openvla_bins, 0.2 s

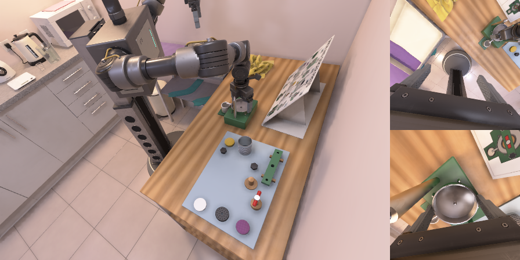R 235 -128 955, 19 63 76, 55 57 -61, 99. L 16 -523 894, 20 62 76, -7 78 -63, 110. Camera 766, -19 -62 -76

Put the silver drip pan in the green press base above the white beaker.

126 128 128 128 128 128 212 128 128 128 128 128 128 255
